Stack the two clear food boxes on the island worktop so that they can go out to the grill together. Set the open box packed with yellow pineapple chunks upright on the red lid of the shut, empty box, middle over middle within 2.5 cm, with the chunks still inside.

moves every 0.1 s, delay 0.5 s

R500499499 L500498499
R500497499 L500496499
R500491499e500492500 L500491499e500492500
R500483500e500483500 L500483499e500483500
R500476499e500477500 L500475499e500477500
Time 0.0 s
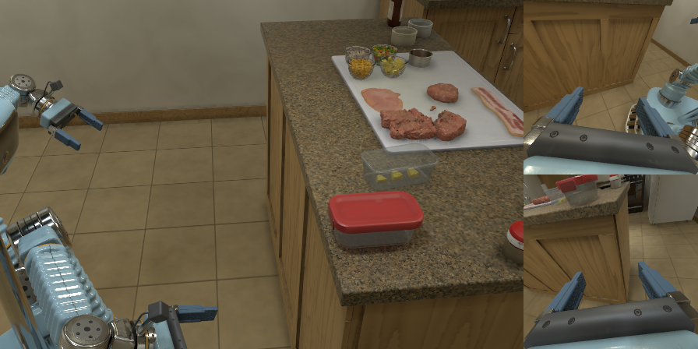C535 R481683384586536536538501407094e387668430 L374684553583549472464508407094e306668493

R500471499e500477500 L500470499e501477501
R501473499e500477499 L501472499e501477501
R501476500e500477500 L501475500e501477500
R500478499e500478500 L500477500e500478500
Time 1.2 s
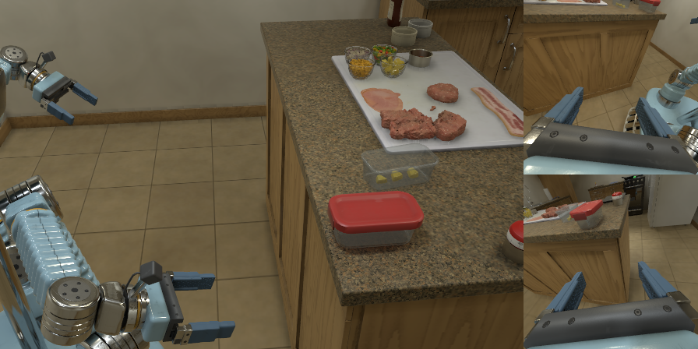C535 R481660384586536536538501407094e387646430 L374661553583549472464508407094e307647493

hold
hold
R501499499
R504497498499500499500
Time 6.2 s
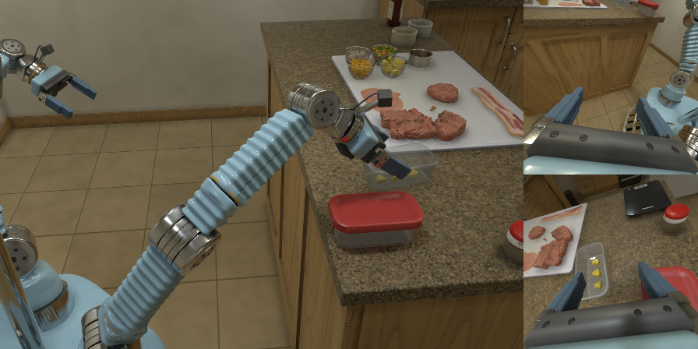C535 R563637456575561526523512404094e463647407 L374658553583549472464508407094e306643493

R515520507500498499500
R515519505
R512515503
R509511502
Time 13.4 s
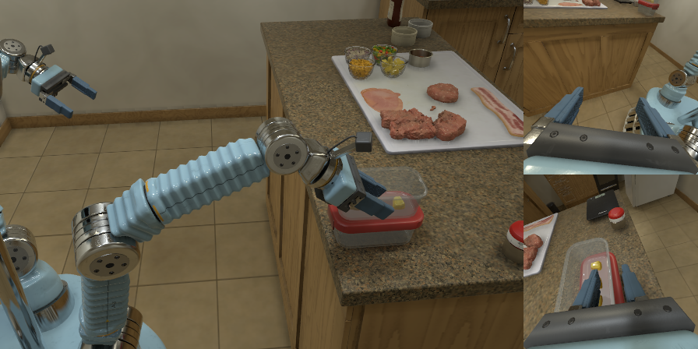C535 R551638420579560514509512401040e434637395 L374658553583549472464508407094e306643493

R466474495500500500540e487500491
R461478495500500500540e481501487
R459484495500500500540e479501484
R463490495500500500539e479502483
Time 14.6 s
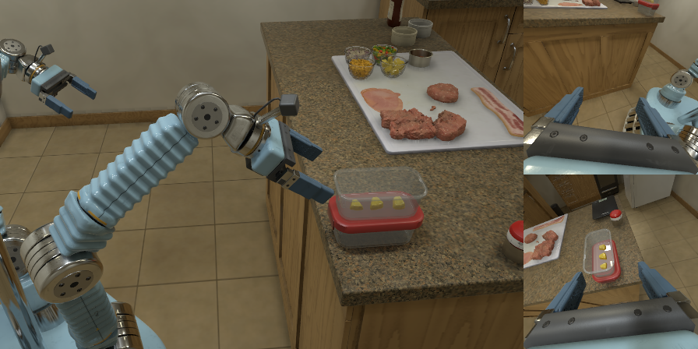C535 R520620417579559514509512401094e419638384 L374658553583549472464508407094e306643493

hold
hold
hold
hold
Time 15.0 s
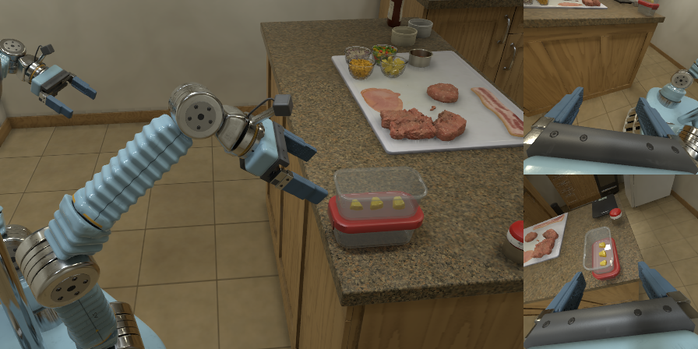C535 R520620417579559515509512401094e419639383 L374658553583549472464508407094e306643493

hold
hold
hold
hold
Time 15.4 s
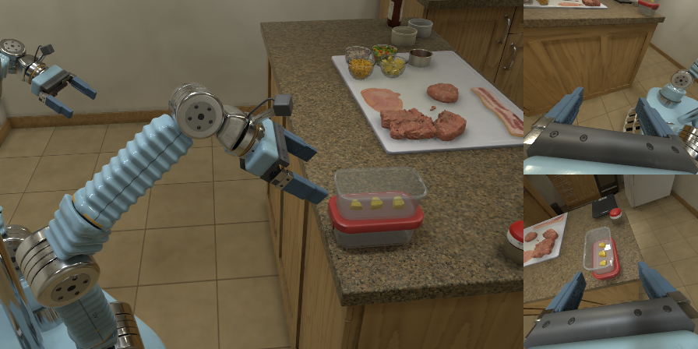C535 R520620417579559515509512401094e419639383 L374658553583549472464508407094e306643493

hold
hold
hold
hold
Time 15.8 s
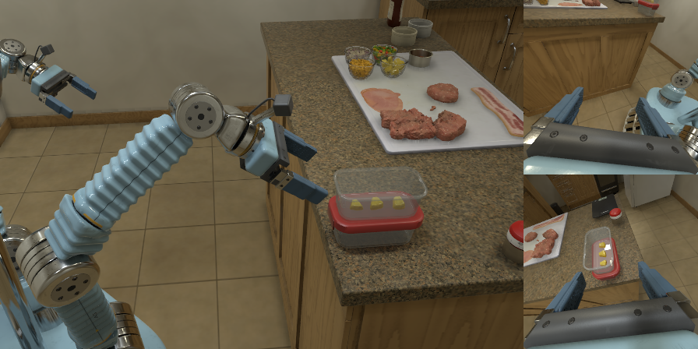C535 R520620417579559515509512401094e419639383 L374658553583549472464508407094e306643493

done
